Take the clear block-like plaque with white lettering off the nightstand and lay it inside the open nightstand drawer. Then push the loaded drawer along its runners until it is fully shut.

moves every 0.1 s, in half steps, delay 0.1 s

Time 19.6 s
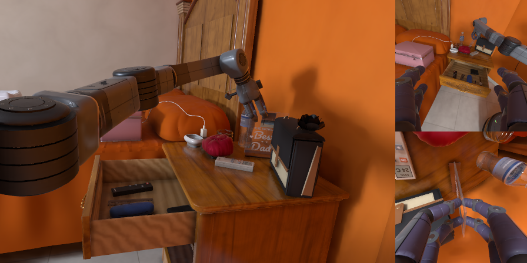C514 R569544516553578532507458591000t522493675i522511676m478514673r478496673e464514418 L344510446582538542550488414151t522588676i522412676m478412676r478588676e287566349

R487440489
R482430488
R479420489
R477416489e496458491
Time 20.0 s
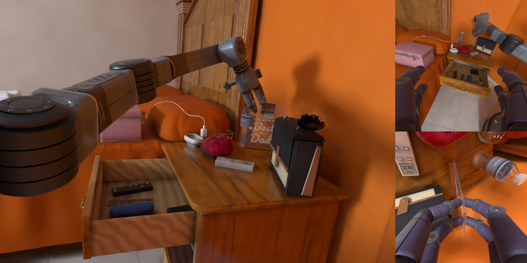C514 R566531514553578532507458590000t522493675i522511676m478514673r478496673e462508417 L344510446582538542549488414151t522588676i522412676m478412676r478588676e287566349

R479422489e496460491
R481434490e500466494
R488454493
R493470498
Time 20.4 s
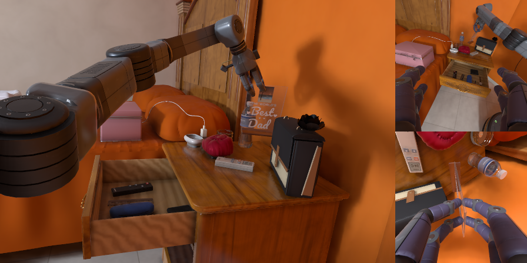C514 R562515512553578532507458590000t522493675i522511676m478514673r478496673e462501415 L343510446582538542549488414151t522588676i522412676m478412676r478588676e287566349

R496486499i500466480r500522488
hold
hold
hold
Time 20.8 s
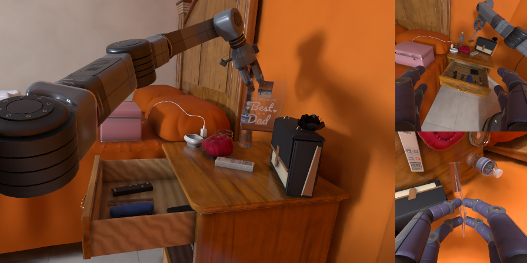C514 R561513511553578532507458591000t522493675i522511676m478514673r478496673e462500415 L344510446582538542549488414151t522588676i522412676m478412676r478588676e287566349

hold
Re501510504
Re506518507
hold
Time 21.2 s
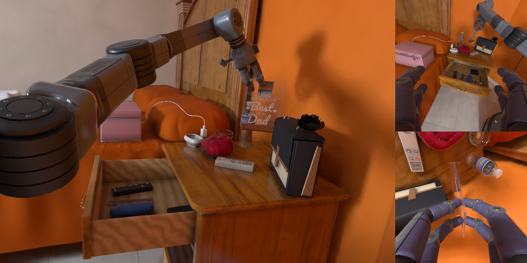C514 R561513511553578532507458590000t522493675i522511676m478514673r478496674e463502415 L343510446582538542550488414151t522588676i522412676m478412676r478588676e287566349

Re505516505
R500496498t500521488r500521489
Re510520506
R496496499
